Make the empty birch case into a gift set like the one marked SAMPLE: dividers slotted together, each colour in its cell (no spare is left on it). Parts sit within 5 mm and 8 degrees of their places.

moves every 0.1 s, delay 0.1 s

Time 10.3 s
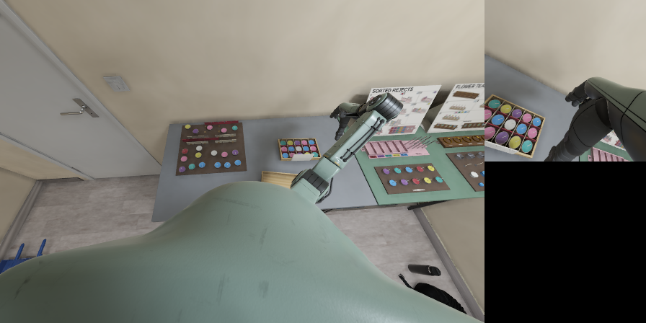C561 R613651381500600500515500599115t519487648i527625649m505626650r484626645e558633298 E508561

hold
B500500501
B500500504
B500500509
B500500514
B500500518
B500500522
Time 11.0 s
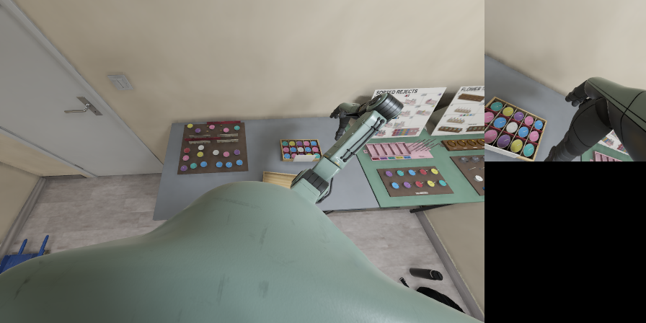C561 R613651381500600500515500599115t519487648i527625649m505626650r484626645e558633298 E508561

R499500501 B500500526
B500500529
B500500533
B500500537
B500500541
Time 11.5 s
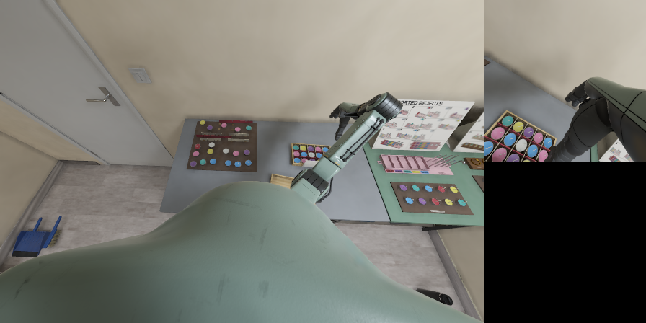C561 R613651381500600500515500599115t519487648i527625649m505626650r484626645e557633298 E508561

B500500544
R499500500 B500500548
B500500551
B500500553
B500500556
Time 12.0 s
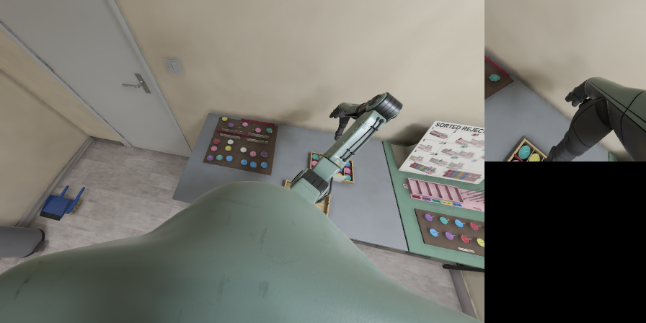C561 R613651381500600500515500599115t519487648i527625649m505626650r484626645e557633298 E508561

R499499500 B500500559
B500500561
B500500563
B500500565
B500500566
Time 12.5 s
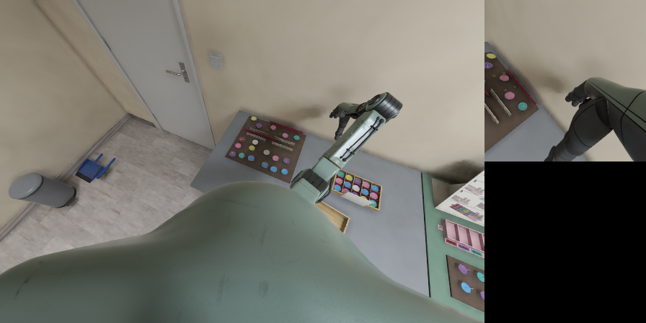C561 R613651382500600500515500599115t519487648i527625649m505626650r484626645e557633298 E508561

B500500567
B500500569
B500500570
B500500570
B500500570
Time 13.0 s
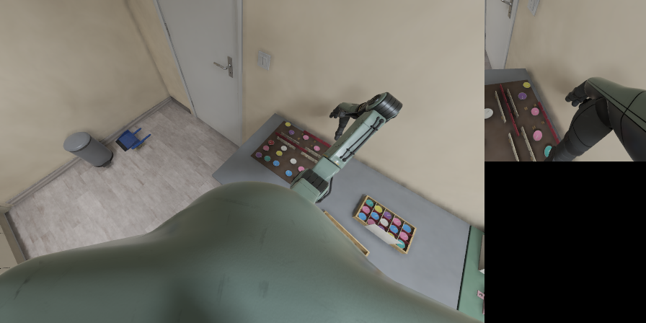C561 R613651382500600500515500599115t519487648i527625649m505626650r484626645e555633300 E508561

B500500570
B500500569
B500500569
B500500569
B500500568
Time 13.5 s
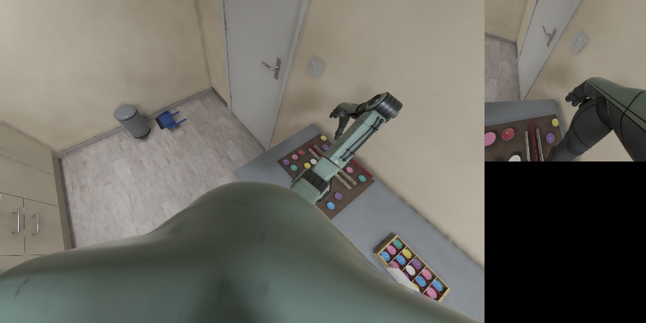C561 R613651382500600500515500599115t519487648i527625649m505626650r484626645e557633299 E508561

B500500566
B500500564
R500500500 B500500563
B500500561
B500500558
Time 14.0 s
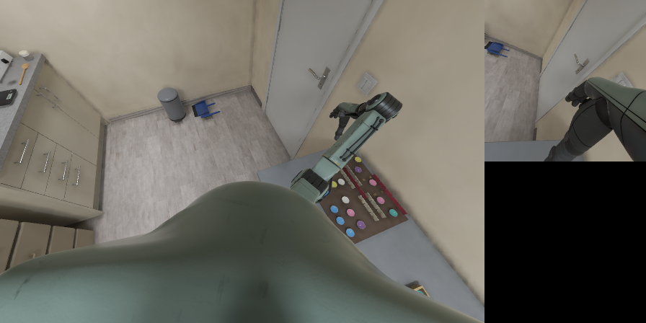C561 R613651382500600500515500599115t519487648i527625649m505626650r484626645e557633299 E508561

B500500555
B500500553
B500500550
B500500547
R500500499 B500500544
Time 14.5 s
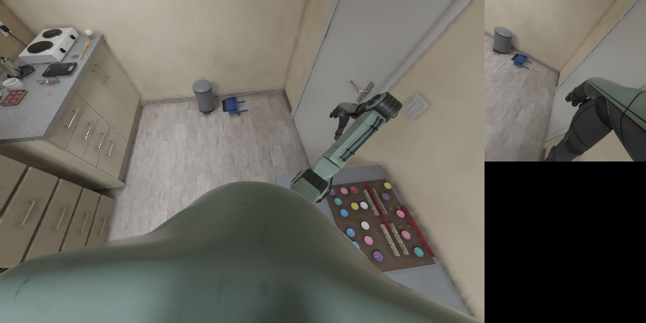C561 R613651382500600500515500599115t519487648i527625649m505626650r484626645e557633299 E508561

B500500540
B500500536
B500500533
R501500500 B500500529
B500500525
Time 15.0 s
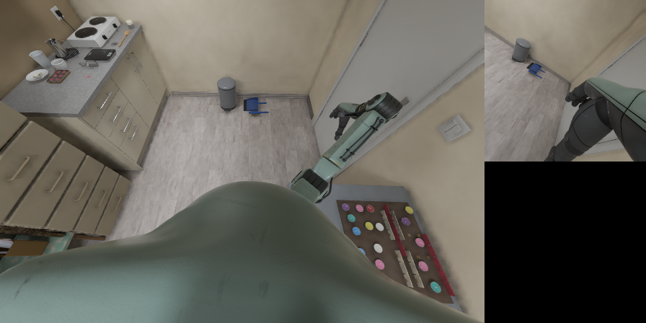C561 R613651381500600500515500599115t519487648i527625649m505626650r484626645e557633298 E508561

B500500521
B500500517
R501500499 B500500512
B500500508
hold
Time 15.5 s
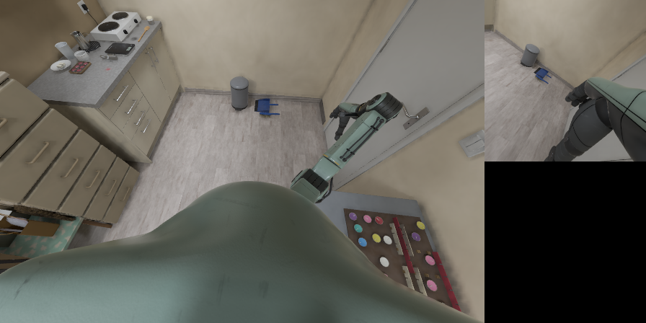C561 R613651381500600500515500599115t519487648i527625649m505626650r484626645e558633298 E508561

B505500501
B515500500
B527500499
R500502504 B539500499
B547500499
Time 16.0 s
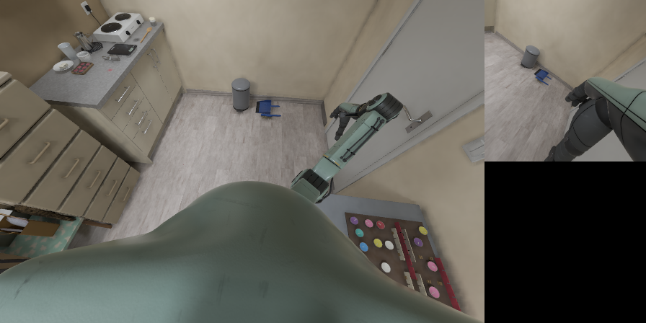C561 R614651382500600501515499599115t519487648i527625649m505626650r484626645e558633300 E508561

B551500499
B552500500
B550500500
B543500500
B534500500
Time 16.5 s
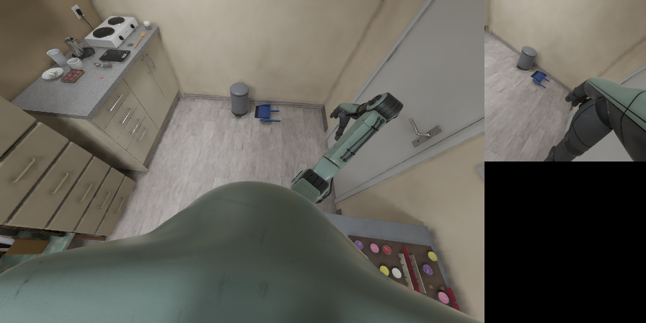C562 R613651381500600500515500599115t519487648i527625649m505626650r484626645e558633298 E508561

B522500500
hold
B501500497
B500500493
B500500488
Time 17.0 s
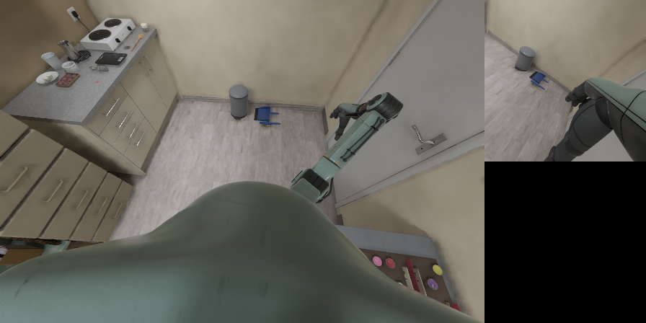C562 R613651381500600500515500599115t519487648i527625649m505626650r484626645e558633298 E508561

B499500483
B500500479
R501500498 B500500474
B500500469
B500500465
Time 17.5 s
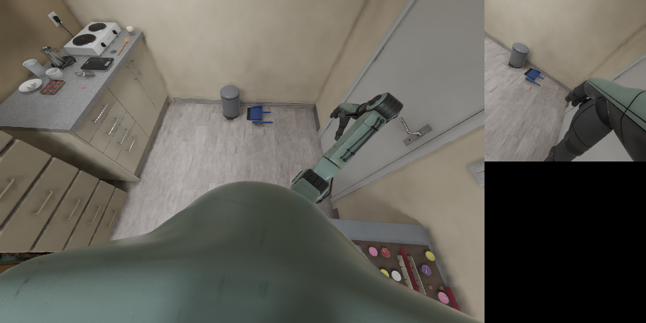C562 R614651381500600500515500599115t519487648i527625649m505626650r484626645e559633297 E508561

B500500462
B500500458
R501500500 B500500454
B500500450
B500500447
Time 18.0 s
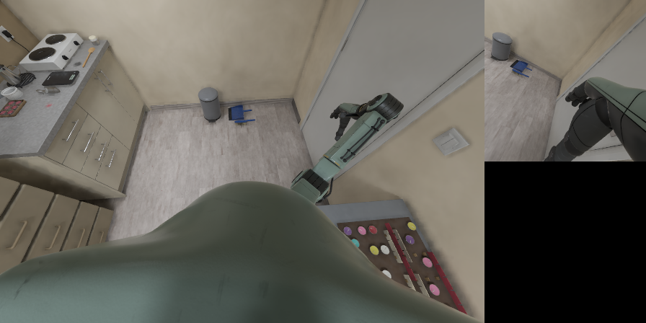C562 R614652381500600500515500599115t519487648i527625649m505626650r484626645e558633298 E508561

B500500444
B500500441
B500500438
B500500436
B500500435
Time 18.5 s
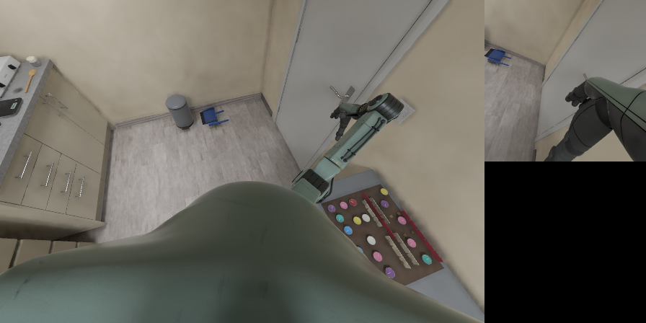C562 R614651381500600500515500599115t519487648i527625649m505626650r484626645e558633298 E508561

B500500433
B500500432
B500500431
R500499499 B500500431
B500500431
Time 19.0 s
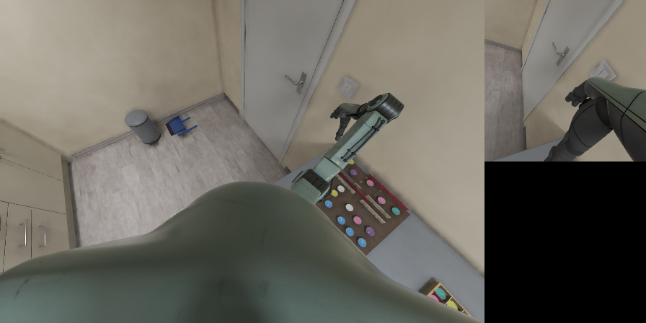C561 R614651381500600500515500599115t519487648i527625649m505626650r484626645e558633298 E508561

B500500431
B500500431
B500500431
B500500433
R500500500 B500500434
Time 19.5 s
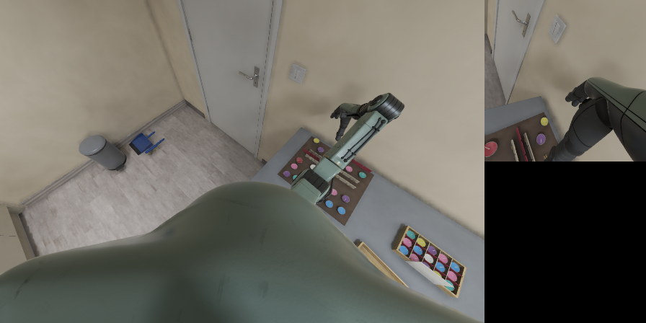C561 R614651381500600500515500599115t519487648i527625649m505626650r484626645e558633298 E508561

B500500436
B500500438
B500500441
R499500500 B500500443
B500500446
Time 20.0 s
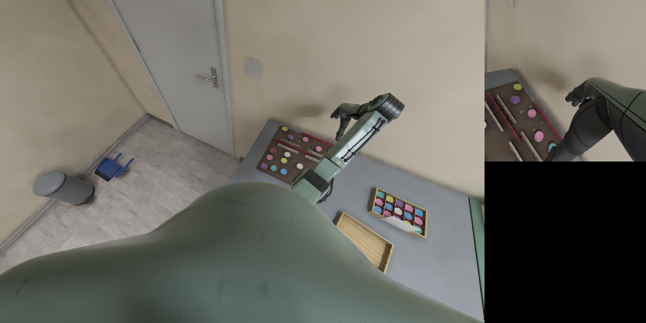C561 R614651381500600500515500599115t519487648i527625649m505626650r484626645e558633298 E508561

B500500449
B500500453
B500500457
B500500461
R499500501 B500500464
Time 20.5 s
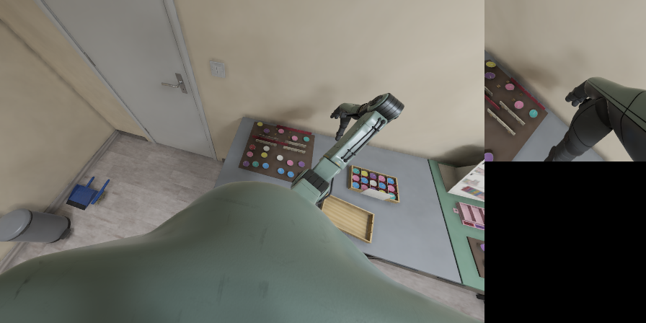C561 R614651381500600500515500599115t519487648i527625649m505626650r484626645e558633298 E508561

B500500469
B500500473
B500500478
B500500482
R498499501 B500500487
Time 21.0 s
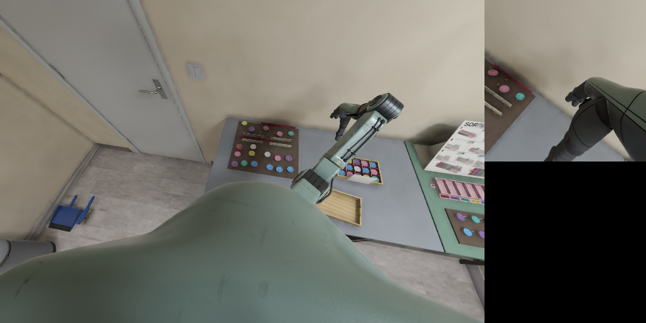C561 R614651381500600500515500599115t519487648i527625649m505626650r484626645e558633298 E508561

B500500492
R499500500
hold
hold
E499500
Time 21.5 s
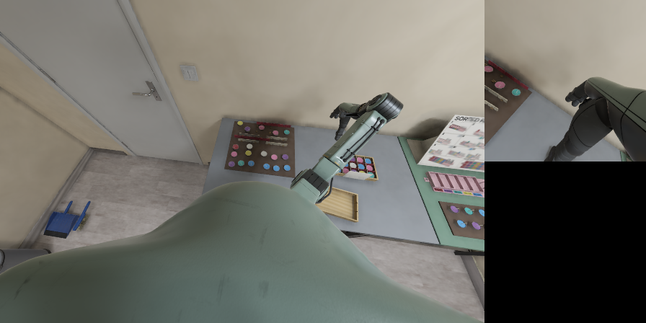C561 R613651381500600500515500599115t519487648i527625649m505626650r484626645e558633298 E508561

E483495
E455485
E425475
E408469
E410470
E434478
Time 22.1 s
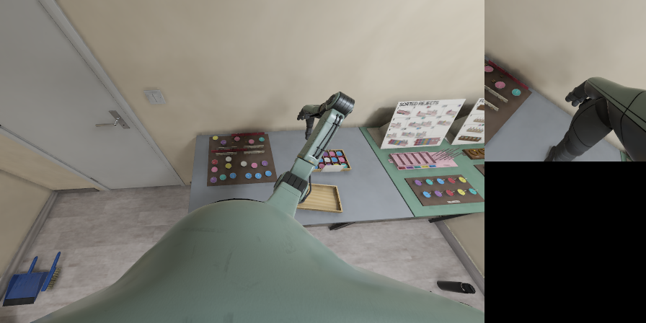C556 R571653404500600500488500599115t519487648i527625649m505626650r484626645e539634310 E493556

hold
hold
hold
hold
R501500500
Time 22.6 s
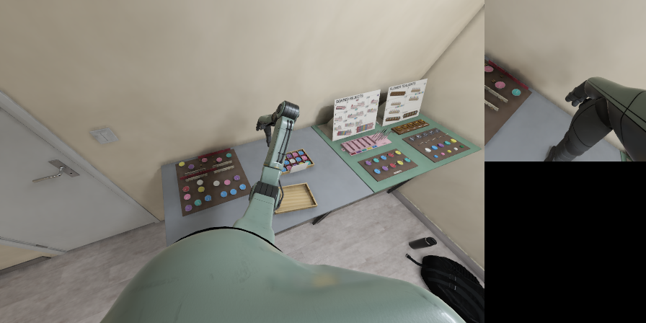C552 R531654415500600500466500594115t519487648i527625649m505626650r484626645e521635315 E480552

hold
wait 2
Ri501500500m501500500r500488501
Ri502500500m502500500r500451492
Ri503500500m502500500r502430465
Rm502500500r503439437
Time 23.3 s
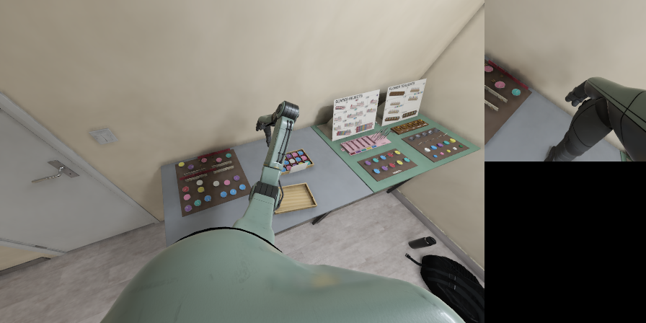C552 R531654415500600500466500594115t519487648i528625649m506626650r484609646e521635316 E480552

Rr504471444
hold
Rr500500491
Ri500499500
R496500500t500504501i500494501m500496500
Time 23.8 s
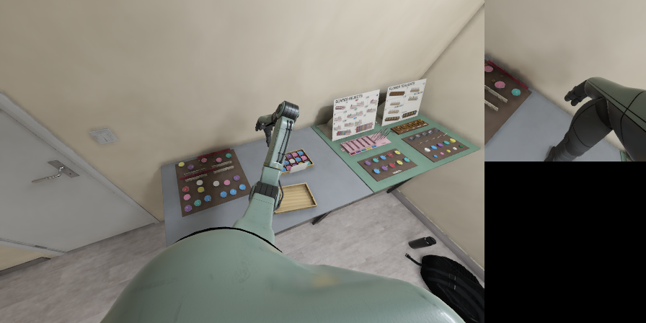C552 R531654415500600500466500594115t519487647i530625649m508626650r487549581e521635316 E480552

R490500501t500507501i500491501m500493500
R480500503t500510501i500489500m500490500
R469501505t500510500i500489500m500489500
R459503505t500510500i501489500m500489500
R451505503t500511500i501490500m500489500
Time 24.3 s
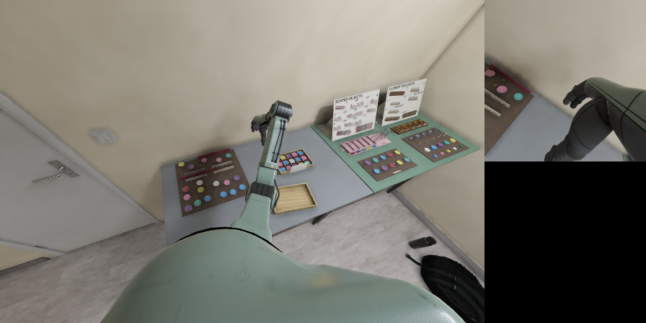C552 R522654416500600500466500594097t520497649i530612650m508615650r487549580e516636316 E480552

R448507501t500511500i500489500m500489500
R449509499t500512500i500489500m500489500
R449511497t500511500i500489500m500489500
R450512495t500510500i500489500m500489500
R450514492t500510500i500489500m500489500
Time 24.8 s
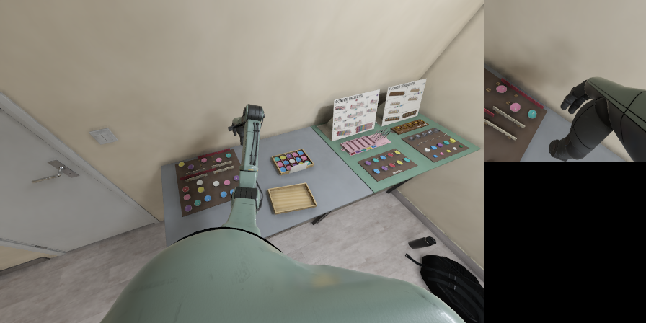C552 R495659417500600500466500594063t520514649i531595650m508598650r487549580e503641314 E480552

R451516490t500509500i500489500m500489500
R453519488t500509500i500489500m500489500
R454520486t500510500i500489500m500489500
R456521485t500510500i500494500m500489500
R458522484500499500500t500511500i500496500m500495500
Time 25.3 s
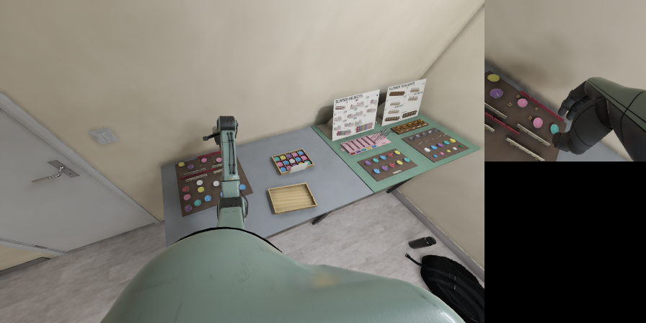C552 R468668411500600500466500594032t520528649i531578650m508581650r487549580e490647307 E480552

R463520484t500504500m500496500
R470518485t500504500
R479513489t500502499i500498499m500498499r500500499
R487509493t500508498i499496499m500496499r500500497
R493504496t500501500i500499500m500499500r500500499
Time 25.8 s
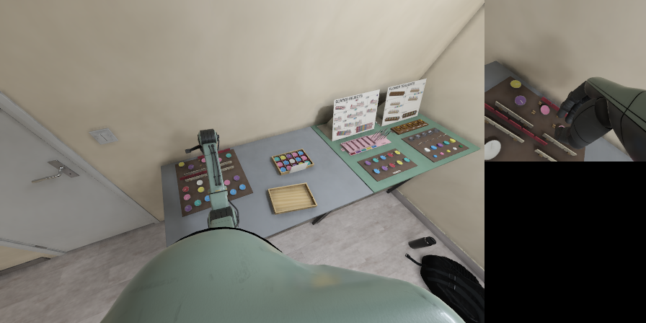C552 R449678403501600500465500594017t520538649i531573650m508574650r487549580e483652298 E480552

Ri500501501m500501501r500500501
Ri500502500
Ri500501500
hold
R500503500
R500509500e500508500
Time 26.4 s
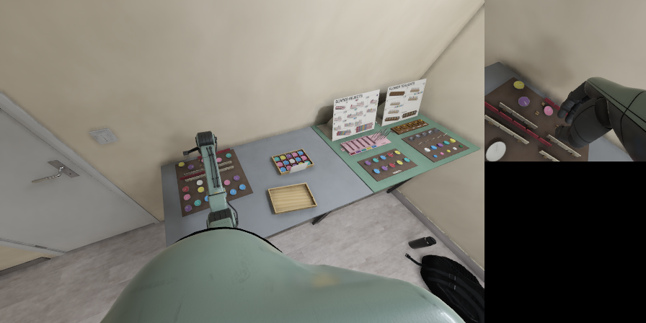C552 R447679402500600500465500594015t520539649i531573650m508573650r487549580e483652297 E480552

R500516500e500517500
R500522500e500522500
R500526501e501522499
R500524500e501521499
R500520500e500520499
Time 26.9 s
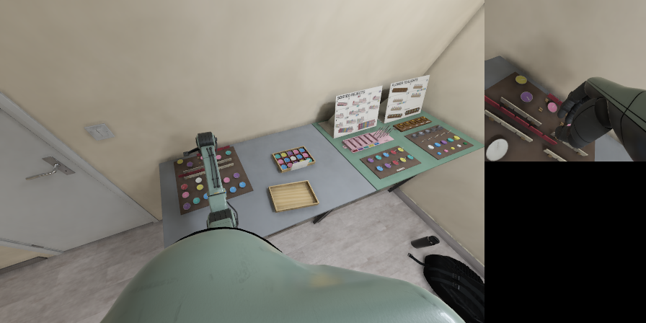C552 R447681402500600500465500594015t520539649i531573650m508573650r487549580e483654297 E480552

R500518500e500520500
R500520500e500521500
R500521500e500521500
R500519500e500520500
R500513500e500519501
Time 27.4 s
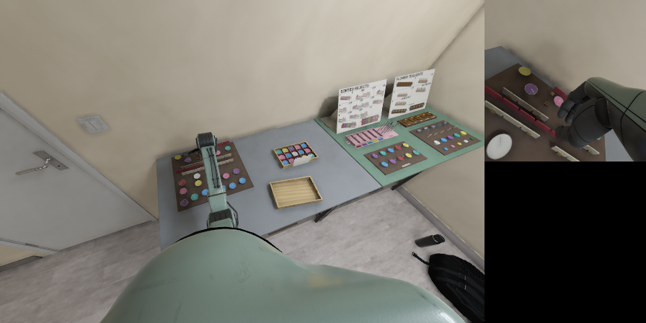C552 R447681402500600500465500594015t520539649i531573650m508573650r487549580e483653297 E480552

R500506500e500511501
hold
hold
hold
hold
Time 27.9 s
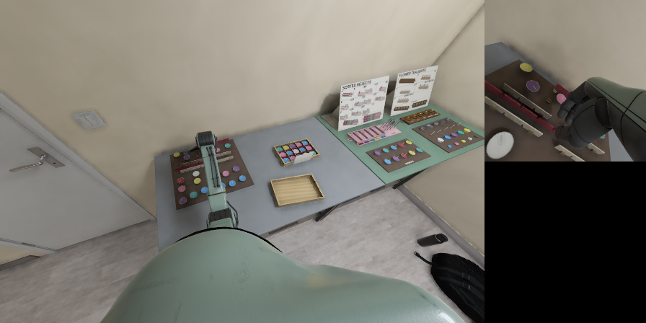C552 R447680402500600500465500594015t520539649i531573650m508573650r487549580e483652298 E480552

R501506500
R501511500
R501517500
R501521500t500502500i500498500m500498500
R501518501t500505500i500495500m500494500
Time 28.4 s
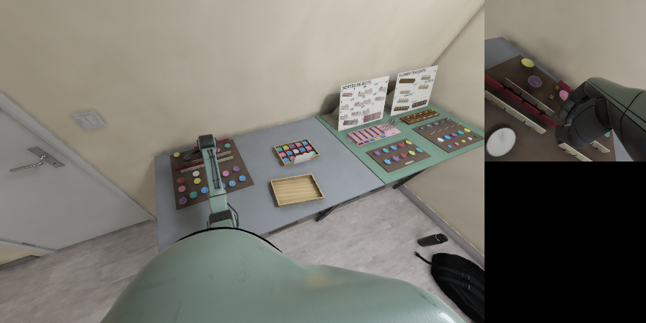C552 R448686402500600500465500594015t520539649i531573650m508574650r487549580e483653296 E480552

R500511501t500505500i500495500
R500505501t500505500i500495500m500494500
Rt500505500i500494500m500494500
Rt500504500i500494500m500494500
Rt500505500
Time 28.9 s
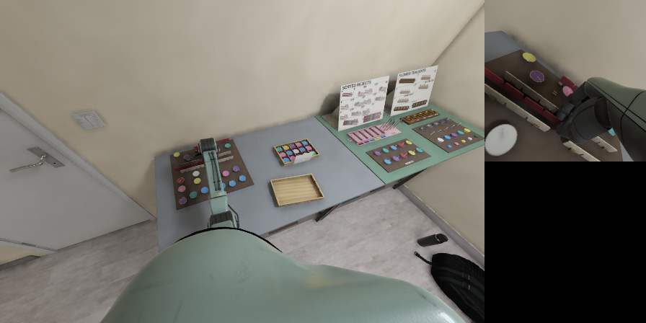C552 R448690403500600500465500594001t520546649i531565650m508565651r487549580e484654295 E480552

R499500500t500504498i499498499m500498498r500500499
Rt501510496i499497498m500496497r500500497
Rt501515494i498494497m500493496r500500496
Rt501515495i499493497
R500497500m499493496r500500496
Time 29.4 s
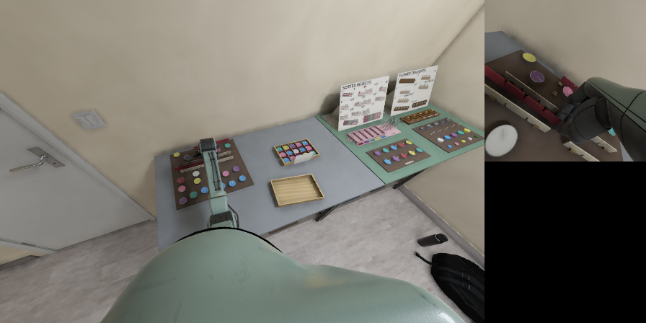C552 R448690403500600500465500594000t520547648i530564650m509563650r487549577e484654295 E480552

R500492500
R501484500r500500497
R501476500r500501497
R506474499
R516479496r500501497
